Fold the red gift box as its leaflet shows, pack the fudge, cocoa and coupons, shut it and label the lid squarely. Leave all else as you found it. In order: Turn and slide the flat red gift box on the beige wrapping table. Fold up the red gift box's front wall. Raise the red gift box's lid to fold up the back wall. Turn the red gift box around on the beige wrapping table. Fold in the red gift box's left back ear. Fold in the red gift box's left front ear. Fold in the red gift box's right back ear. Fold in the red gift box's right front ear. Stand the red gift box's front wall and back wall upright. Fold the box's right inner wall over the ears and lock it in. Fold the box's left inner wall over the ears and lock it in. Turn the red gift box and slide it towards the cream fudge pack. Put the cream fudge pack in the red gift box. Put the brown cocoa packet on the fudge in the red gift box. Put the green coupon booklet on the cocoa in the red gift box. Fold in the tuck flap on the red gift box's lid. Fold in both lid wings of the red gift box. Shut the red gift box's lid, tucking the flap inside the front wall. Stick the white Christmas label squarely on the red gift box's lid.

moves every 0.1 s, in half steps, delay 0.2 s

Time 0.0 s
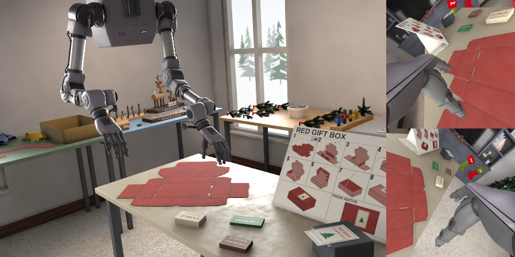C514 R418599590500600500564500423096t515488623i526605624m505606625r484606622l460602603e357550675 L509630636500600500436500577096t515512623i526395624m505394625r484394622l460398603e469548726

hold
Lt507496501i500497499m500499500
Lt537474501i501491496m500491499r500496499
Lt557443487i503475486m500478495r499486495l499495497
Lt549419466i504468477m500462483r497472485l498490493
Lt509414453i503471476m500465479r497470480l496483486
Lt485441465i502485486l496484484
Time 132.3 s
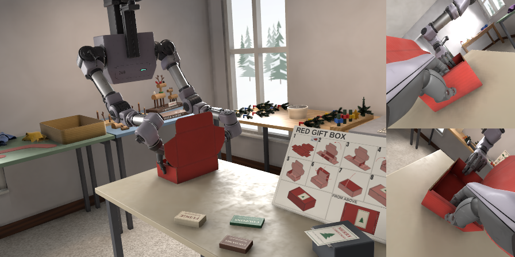C514 R457643647495600496577506563004t515539624i521557625m505557624r488543556l472540550e404581699 L501643685456581462563558552012t513466623i522440625m505439625r488456558l472460551e491591771

L500500500492500513500
L500498500
hold
Lt507470487
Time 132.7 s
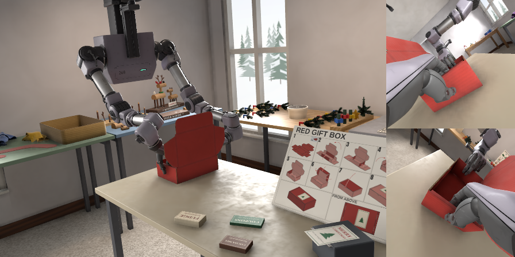C514 R457643647495600496577506563004t515539624i521557625m505557624r488543556l472540550e404581699 L501643685452577459559563550012t512465623i522438625m505438625r488457556l472460551e493589770

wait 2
R494504503 L492498503 B502501500
R489504506 L487498508 B505503499
R487504508 L485498510 B507505498
R487504508 L485498508 B507506498
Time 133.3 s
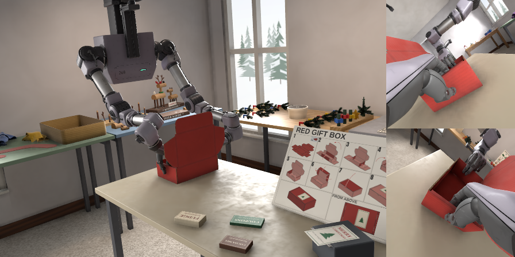C514 R456643647495600496577506563004t515538624i521557625m505557624r488543556l472540550e404582699 L501643685452578459560563550012t513465623i522438625m505438625r488457556l472460551e493590771

R489504508 L489498506 B506505499
L493498505495500505500
hold
hold
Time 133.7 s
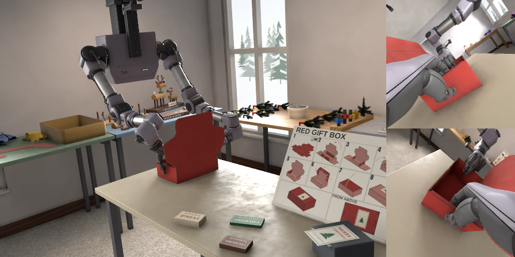C514 R457643647495600496577506563004t515538624i521557625m505557624r488543556l472540550e405584700 L501643685452578459560563550012t513465623i522438625m505438625r488457556l472460551e494592772

hold
hold
R500502500 L502498500499500504500
R498504500 L502496500497500506500
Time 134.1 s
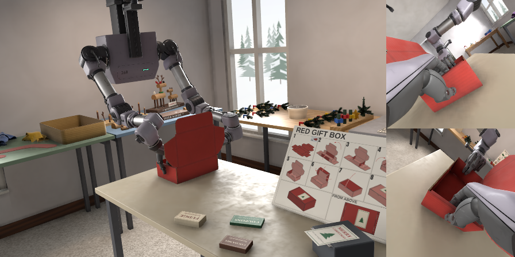C514 R457643647495600496577506563004t515538624i521557625m505557624r488543556l472540550e405584700 L501643685452578459560563550012t513465623i522438625m505438625r488457556l472460551e494592772

L502498500490502514500t507471487m500516491
R498504500 L502500502486502518500
L503500504485502520500
L501500504483500521500
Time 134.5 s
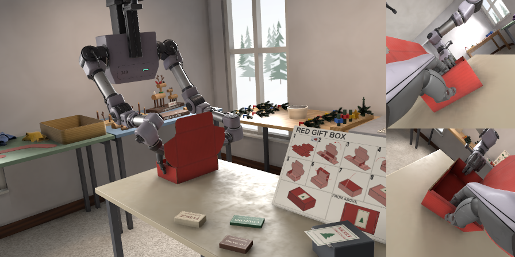C514 R457643647495600496577506563004t515539624i521557625m505557624r488543556l472540550e405584700 L501643685449574457557567548013t513466623i522436625m505438625r488457556l472460551e496591771

L501502504483500521500
L501502504483502523500
L499500504484502518500t507472489
L496498503486500516500
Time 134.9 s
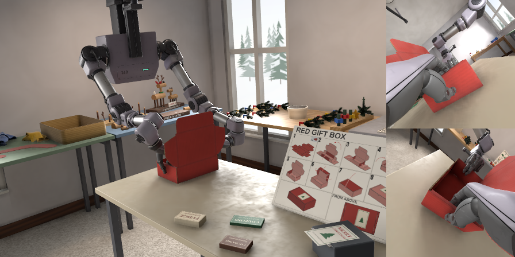C514 R457642647495600496577506563003t515539624i521557625m505557624r488543556l472540550e405584700 L502643685442566452550575543017t513465622i523429626m505436626r488457556l472460551e500587766

hold
L493498505
Lt505470487i498526493m500517491
hold
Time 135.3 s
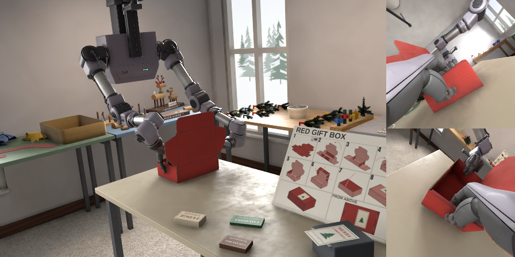C514 R457642647495600496577506563003t515539624i521557625m505557624r488543556l472540550e405584700 L502643684442564450550577541018t514465622i523428626m505435626r488457556l472460551e501586765

L493498505491502511500t504477491i498520495m500513493
L490496503500502502500t501492498i499507499m500505498
L490494501509502493500t500501500i500501500m500501500
L488494502514502486500i500499500m500499500
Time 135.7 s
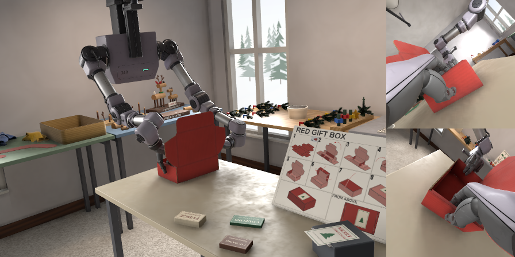C514 R457643647495600496577506563004t515539624i521557625m505557624r488543556l472540550e405584700 L502643684444567452552574543018t513465622i523429626m505435626r488457556l472460551e499588767

L492494499518500481500t501501500i500498500m500498500
L492494499519500477500
L494494497521500475500
L493496495521500473500i500501500
